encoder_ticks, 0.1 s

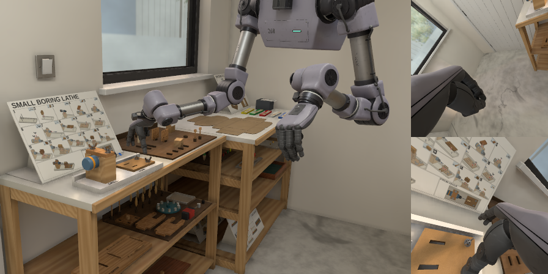R joints 13 -4 69 -43 -82 92, 481 -347 79, 0 -3 -100, 8 -100 3, 96, tips 15 -11 123, 26 105 125, 5 101 125, -11 40 66, -27 37 59. L joints -20 10 135 0 -80 0, 345 322 213, -3 16 -99, -100 5 4, 0, tips 14 -41 123, 21 -51 125, 5 -50 125, -11 -51 122, -29 -52 109. Torso joints 787. Base. Camera 1063 962 493, -55 -80 -25, -83 56 4
2201,2004,2835,1563,1111,3096,96,15,-11,123,26,105,125,5,101,125,-11,40,66,-27,37,59,1821,2162,3586,2049,1135,2050,0,14,-41,123,21,-51,125,5,-50,125,-11,-51,122,-29,-52,109,787,0,0,2048

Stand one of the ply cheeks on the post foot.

2201,2004,2835,1563,1111,3096,96,15,-12,123,26,105,125,5,106,125,-11,40,65,-27,37,60,1821,2162,3586,2049,1135,2050,0,15,-43,123,21,-48,124,5,-49,125,-11,-51,122,-29,-52,109,787,0,0,2048
